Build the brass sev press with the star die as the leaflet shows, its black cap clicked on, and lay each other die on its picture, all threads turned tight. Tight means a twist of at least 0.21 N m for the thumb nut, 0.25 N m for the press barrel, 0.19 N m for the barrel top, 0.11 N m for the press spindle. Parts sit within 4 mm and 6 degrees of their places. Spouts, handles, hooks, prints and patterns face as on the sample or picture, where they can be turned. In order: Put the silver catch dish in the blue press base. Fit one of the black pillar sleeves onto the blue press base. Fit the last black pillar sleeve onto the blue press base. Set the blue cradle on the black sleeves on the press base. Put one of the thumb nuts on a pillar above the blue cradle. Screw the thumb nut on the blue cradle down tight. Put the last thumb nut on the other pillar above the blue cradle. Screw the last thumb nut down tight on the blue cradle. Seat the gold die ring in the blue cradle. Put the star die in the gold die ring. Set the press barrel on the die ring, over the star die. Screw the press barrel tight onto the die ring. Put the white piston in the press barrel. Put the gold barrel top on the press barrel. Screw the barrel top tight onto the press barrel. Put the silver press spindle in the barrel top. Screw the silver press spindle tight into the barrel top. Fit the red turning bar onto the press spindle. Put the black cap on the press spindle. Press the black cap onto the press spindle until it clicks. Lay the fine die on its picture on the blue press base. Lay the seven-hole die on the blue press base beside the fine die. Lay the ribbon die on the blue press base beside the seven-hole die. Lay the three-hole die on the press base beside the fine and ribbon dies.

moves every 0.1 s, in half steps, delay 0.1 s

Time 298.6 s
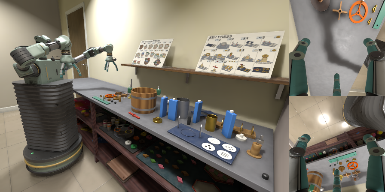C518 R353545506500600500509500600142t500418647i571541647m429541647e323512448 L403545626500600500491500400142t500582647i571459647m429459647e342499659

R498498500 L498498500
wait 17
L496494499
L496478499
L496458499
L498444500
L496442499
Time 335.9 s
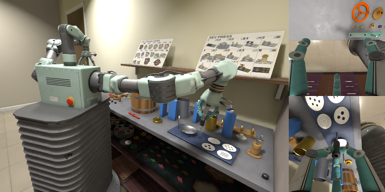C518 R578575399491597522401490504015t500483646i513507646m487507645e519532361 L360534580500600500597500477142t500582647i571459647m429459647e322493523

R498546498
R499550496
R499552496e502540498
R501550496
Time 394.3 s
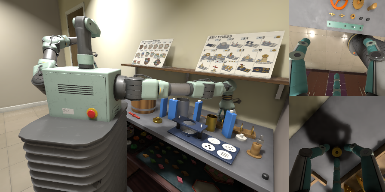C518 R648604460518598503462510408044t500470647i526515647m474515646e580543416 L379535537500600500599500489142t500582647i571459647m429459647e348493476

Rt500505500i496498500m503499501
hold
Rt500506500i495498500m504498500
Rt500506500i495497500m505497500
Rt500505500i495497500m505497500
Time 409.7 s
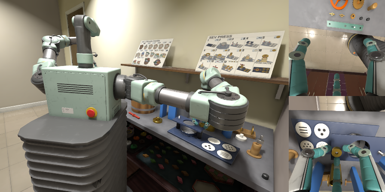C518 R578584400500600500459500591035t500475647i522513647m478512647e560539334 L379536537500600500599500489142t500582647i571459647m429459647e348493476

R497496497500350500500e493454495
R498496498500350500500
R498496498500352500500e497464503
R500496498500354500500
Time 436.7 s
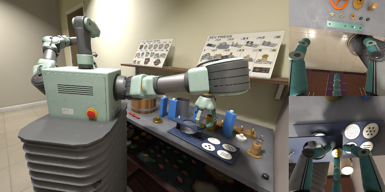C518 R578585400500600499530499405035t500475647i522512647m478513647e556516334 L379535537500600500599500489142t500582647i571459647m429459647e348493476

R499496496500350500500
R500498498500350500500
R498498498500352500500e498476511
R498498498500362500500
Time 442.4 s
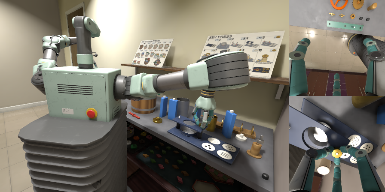C518 R578586400500600500568500427021t500482646i516508646m484511646e555513335 L379535537500600500599500489142t500582647i571459647m429459647e348493476

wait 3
Rt500515493i479494489m517483488
Rt500504498i493499497m505494497
Rt500499500i501500500m499500500
Rt500498500i501501500m498501500
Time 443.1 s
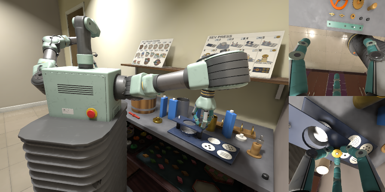C518 R578585400500600500570500429022t500481647i517509646m484511647e555513335 L379535537500600500599500489142t500582647i571459647m429459647e348493476

Rt500497500i502502500m497501500
Rt500496500i503503500m496501500
Rt500494500i504504500m495501500
Rt500496500m497501500
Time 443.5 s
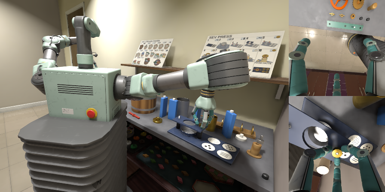C518 R578585400500600500570500429030t500477647i520511647m480513647e555513335 L379535537500600500599500489142t500582647i571459647m429459647e348493476

Ri502501500m498500500
Rt500499500
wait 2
R496470501t500496500i504502500m496502500
R491440506502500498500
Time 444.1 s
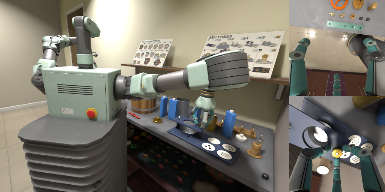C518 R578585400500600500570500429036t500474647i522513647m477513647e555513335 L379535537500600500599500489142t500582647i571459647m429459647e348493476

R485412524503500495500i503502500
R477402546505500495500e505470521
R471410574508498492500
R466422598512496491500
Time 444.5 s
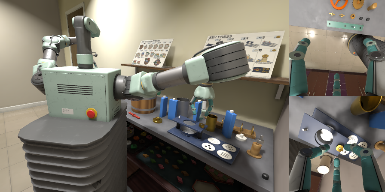C518 R576573404502600502570500429044t500470647i526515647m474515647e553507336 L379535537500600500599500489142t500582647i571459647m429459647e348493476

R464440613514494489500
R463452619514496489500
R464464623516496488500
R462472625516496488500e567516608
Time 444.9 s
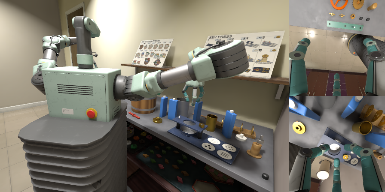C518 R570561425509599509572500431044t500470647i526515647m474515647e561505347 L379535537500600500599500489142t500582647i571459647m429459647e348493476

R463480627516496488500
R463486627516498488500
R467494618516498488500e548524623
R469498607514500489500e536520615
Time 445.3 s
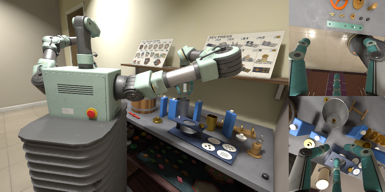C518 R565558445515597517573500432044t500470647i526515647m474515647e572507367 L379535537500600500599500489142t500582647i571459647m429459647e348493476

R473502598514502491500e519500602
R473508598512504491500e497462599
R474516602512504491500e482438596
R473532608512508491500
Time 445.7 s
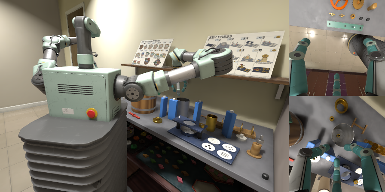C518 R560559466522594524572501431044t500470647i526515647m474515647e576507385 L379535537500600500599500489142t500582647i571459647m429459647e348493476

R476548614513512493500
R486568612513518495500
R498582603512526497500
R517596584510536498500
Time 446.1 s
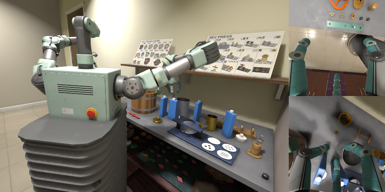C518 R557568486529592528566502425044t500470647i526515647m474515647e572499405 L378536537500600500599500489142t500582647i571459647m429459647e348493476

R533604566508544498500
R543604546506546499500
R548598530506546501500
R542580515506540501500
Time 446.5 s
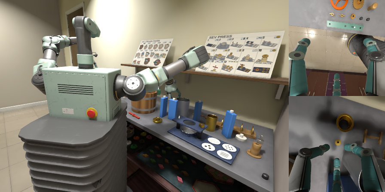C518 R563586497536591523545505411044t500470647i526515647m474515647e569502424 L379535537500600500599500489142t500582647i571459647m429459647e348493476

R534562505504532501500
R520536500502520500500
hold
hold
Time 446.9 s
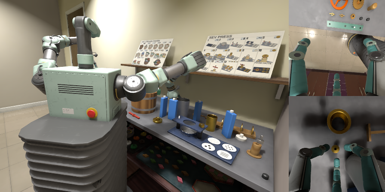C518 R569597499539590518528507404044t500470647i526515647m474515647e569509431 L379535537500600500599500489142t500582647i571459647m429459647e348493476

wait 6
R500496498
Re502508502
hold
hold
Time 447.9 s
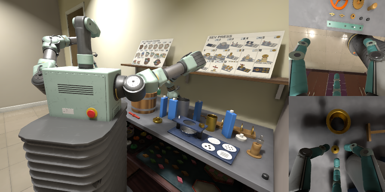C518 R569597499539590518528507404044t500470647i526515647m474515647e569509431 L379535537500600500599500489142t500582647i571459647m429459647e348493476

hold
R500502500495500505500
R502510502488500511500
R503518503481500516500
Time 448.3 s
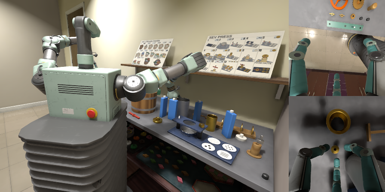C518 R569597499539591517527506404044t500470647i526515647m474515647e569510431 L379535537500600500599500489142t500582647i571459647m429459647e348493476

R503522505478500519500
R503522505476498522500
R503522503478498521500
R502518502482498518500
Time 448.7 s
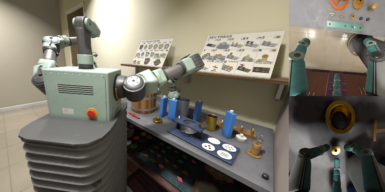C518 R569601499528596505527497404044t500470647i526515647m474515647e568512435 L379535537500600500599500489142t500582647i571459647m429459647e348493476

R502512502487500513500
R500504500492500508500
hold
hold
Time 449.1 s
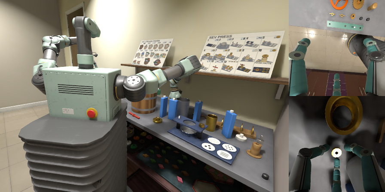C518 R570604500519598496528491405044t500470647i526515647m474515647e567514439 L379535537500600500599500489142t500582647i571459647m429459647e348493475

hold
Rt500504500i496498500m504498500
R500498498t500505500i495497500
Rt500505500m504497500
Rt500505500i495497500m504497500
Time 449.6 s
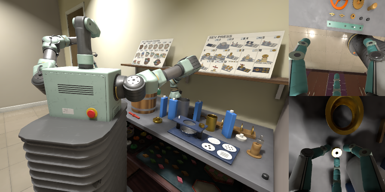C518 R570605500519598496529490405038t500473647i523514647m476514647e567514439 L379535537500600500599500489142t500582647i571459647m429459647e348493475

Rt500505500i495497500m504497500
Rt500505500i495497500m505498500
Rt500505500i495497500m505498500
Rt500503500i495497500m505498500
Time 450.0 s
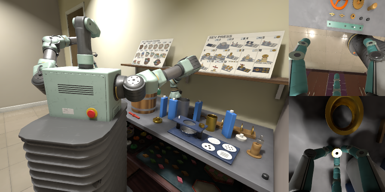C518 R570605500519598496529490405026t500479647i518510647m481511647e567514439 L379535537500600500599500489142t500582647i571459647m429459647e348493475

Rt500503499i496498498m503498498
Rt500507496i490494494m509494495
Rt500511494i485491491m514491492
Rt500512494i485491491m515491492
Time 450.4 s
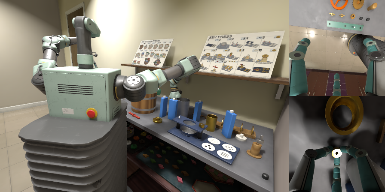C518 R570605500519598496529490405023t500481646i516509646m482510646e567514439 L379535537500600500599500489142t500582647i571459647m429459647e348493475

Ri486492492m515492492
hold
hold
R495486495509498494500
R488470492516494488500
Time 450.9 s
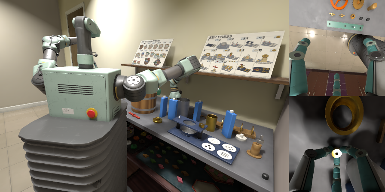C518 R570605500519598496529490405022t500481646i515509646m483510646e567514439 L379535537500600500599500489142t500582647i571459647m429459647e348493475

R473444488523482483500
R459420480525468482500
R447398473522454487500
R445384465515442495500e520460414
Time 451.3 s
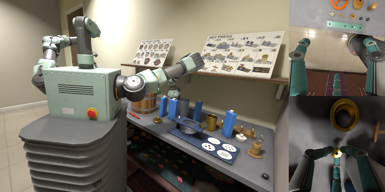C518 R566597499527596509537498407022t500481646i515509646m483510646e568509432 L379535537500600500599500489142t500582647i571459647m429459647e348493475

R448380452508432498500
R456382440502426500500
R469392423496422499500
R480402408491420498500
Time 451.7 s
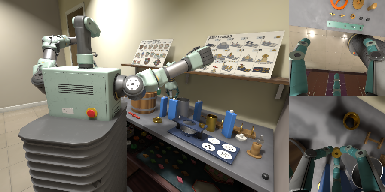C518 R557578492523594526569503427022t500481646i515509646m483510646e572503415 L379535537500600500599500489142t500582647i571459647m429459647e347493476

R493420397489422496500e522532388
R501436393487426495500e523550401
R508456396487432495500e519556412
R509472404487438495500
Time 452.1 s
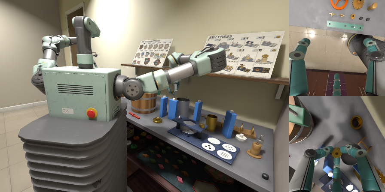C518 R555563476512595529594499466022t500481646i515509646m483510646e576508394 L379535537500600500599500489142t500582647i571459647m429459647e348493476

R510482408487442495500e499518422
R509494404487442495500e482486410
R511506395487438495500e468468392
R511520385487432495500i487492493
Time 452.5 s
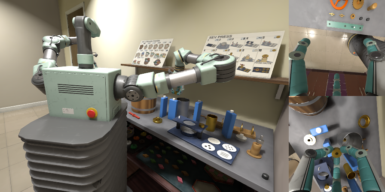C518 R556559460504597525600495503022t500481646i515509646m483510646e577513379 L379535537500600500599500489142t500582647i571459647m429459647e348493476

R510536379487428495500
R506550380489426494500
R503558387489430494500
R501556402490438494500
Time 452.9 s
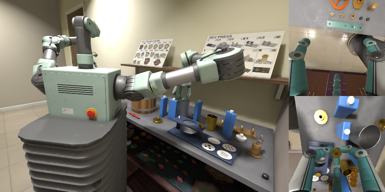C518 R558565440498598519590493544022t500481646i515509646m483510646e569509359 L379535537500600500599500489142t500582647i571459647m429459647e348493476

R499546420493450495500
R498534443495464497500
R497518468
R497506486498492498500
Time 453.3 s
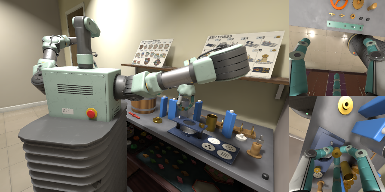C518 R558574425495599514571493570022t500481646i515509646m483510646e562508347 L379535537500600500599500489142t500582647i571459647m429459647e348493476

hold
hold
hold
hold
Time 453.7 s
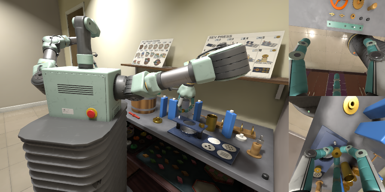C518 R558575423495599513568494573022t500481646i515509646m483510646e561507346 L379536537500600500599500489142t500582647i571459647m429459647e348493476

hold
R490508500498500498500
R480520502
R478526503495500497500
R484524502
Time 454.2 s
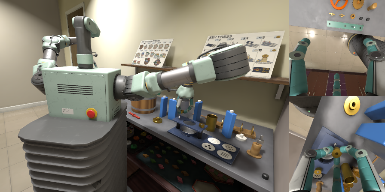C518 R556578424496599511568494573022t500481646i515509646m483510646e562508347 L379535537500600500599500489142t500582647i571459647m429459647e348493476

R492520500
R495516497
R497516497
R497516497
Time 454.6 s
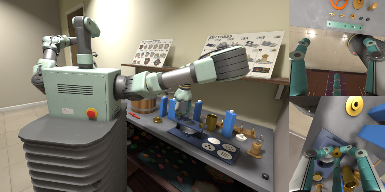C518 R555582424497599510568495573022t500481646i515509646m483510646e564509349 L379535537500600500599500489142t500582647i571459647m429459647e348493476

R498512498
hold
hold
hold
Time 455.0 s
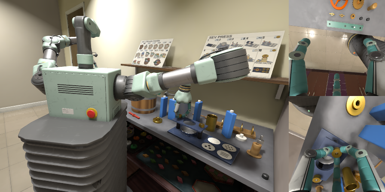C518 R555584424497599510568495573022t500481646i516509646m483510646e564509350 L379535537500600500599500489142t500582647i571459647m429459647e348493476

Rt500509496i491493495m511493494
R500498498t500503499i497498499m504497499
Rt500499500i501500500m499500500
Rt500498500i501501500m498501500
Rt500497500i502501500m497502500
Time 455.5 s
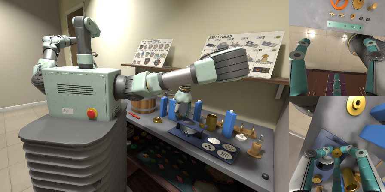C518 R555584424497599510568495573025t500480646i517510647m482510647e564509350 L379535537500600500599500489142t500582647i571459647m429459647e348493476

Rt500497500i503502500
Rm498501500
Rt500498500i503502500
Rm499501500
Rt500499500i502501500
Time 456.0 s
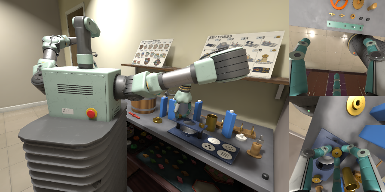C518 R555584424497599510568495573032t500476646i520512646m479512647e564509350 L379535537500600500599500489142t500582647i571459647m429459647e348493476

Rt500499500e505508505
R498498498489500496500
R498500500480496492500
R500500500480478492500
R500498500489458494500
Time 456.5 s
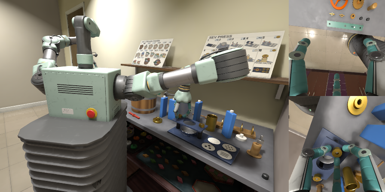C518 R555584424499600505568497573034t500475646i522513647m478513647e566509353 L379535537500600500599500489142t500582647i571459647m429459647e348493476

R500496498496442499500
R497496497500440500500
R497498497500456500500
hold
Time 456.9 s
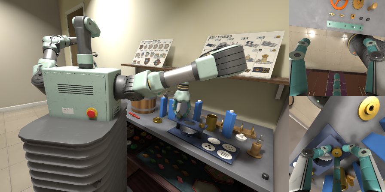C518 R555584424500600500544500590034t500475646i522513647m478513647e567507357 L379535537500600500599500489142t500582647i571459647m429459647e348493476

hold
hold
hold
R500496498t500504500i497498500m504498500
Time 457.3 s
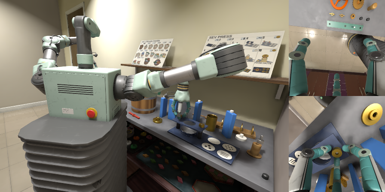C518 R555584424500600500535500594034t500475646i522513647m478513647e567506357 L379535537500600500599500489142t500582647i571459647m429459647e348493476

Rt500505500i496498500m505497500
Ri496498500
Rt500505500i496498500m505497500
Rt500505500i496497500m505497500
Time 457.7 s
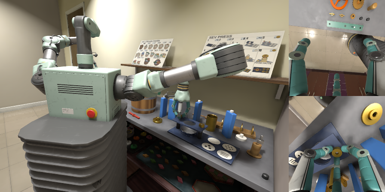C518 R555584424500600500535500594025t500480647i518511647m483510647e567506357 L379535537500600500599500489142t500582647i571459647m429459647e348493476

Rt500501499i498499499m503498499
Rt500505497i493496496m508495495
Rt500509495i488493493m513492492
R498498498500504500500t500511495i486492493m514492492
R498496498500530500500e506512501
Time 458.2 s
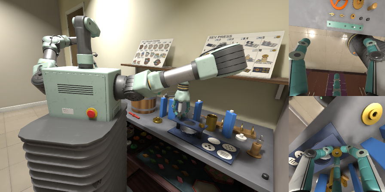C518 R555584424500600500535500594022t500481646i517509646m484509646e567506357 L379535537500600500599500489142t500582647i571459647m429459647e348493476

R498496498502562500500
R498496498502600500500
R498496498500626500500i487494494
R498496498500642500500e511524502
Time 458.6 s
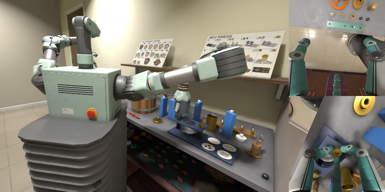C518 R555584424500600500569500573022t500481646i517509646m484509646e568508356 L379535537500600500599500489142t500582647i571459647m429459647e348493476

R498496498500648500500
R498496498500650500500
R498496498500650500500e509522502
R498496498500650500500
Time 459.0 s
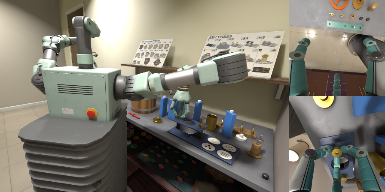C518 R555584424500600500600500494022t500481646i517510646m484509646e569512356 L379535537500600500599500489142t500582647i571459647m429459647e348493476

R498496498500650500500e510530500
R500496498500650498500
R500496498500650498500
R500496498500650498500
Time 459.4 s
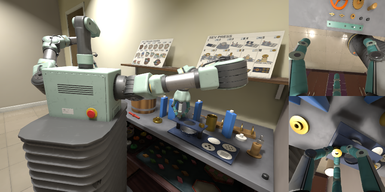C518 R555584424500600500558500418022t500481646i517509646m484509646e570516356 L379535537500600500599500489142t500582647i571459647m429459647e348493476

R500498498500650500500e509528504
R500498498500650500500
R500496498500650500500
R500496498500650500500e507526505
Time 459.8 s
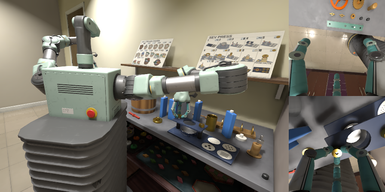C518 R555585424500600500473500404022t500481646i517510646m484509646e571520355 L379535537500600500599500489142t500582647i571459647m429459647e348493476

R500496498500650500500
R500498498500650500500
R500496498500650500500e508528508
R500496498500650500500
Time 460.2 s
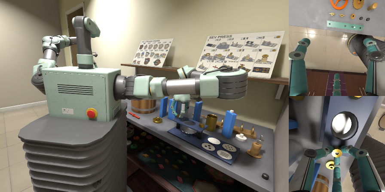C518 R555585424499600500413500451022t500481646i517510646m484510646e572524355 L379536537500600500599500489142t500582647i571459647m429459647e348493476

R498496498500650500500
R498498498498650500500i488492494m513491493e509526512
R498496498498650500500
R498496498500650500500
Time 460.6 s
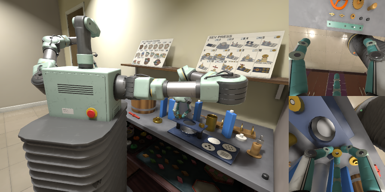C518 R555585424500600500412500548022t500481646i517510646m484509646e573529356 L379535537500600500599500489142t500582647i571459647m429459647e348493476

R499496496500646500500e505526505
R497496497500630500500
R498496498500606500500
R498496498500566500500i487493493
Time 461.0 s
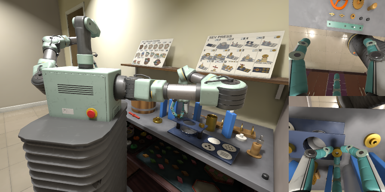C518 R555585424500600500476500597022t500481646i517509646m484509646e574533356 L379535537500600500599500489142t500582647i571459647m429459647e348493476

R498496498500532500500
hold
hold
hold
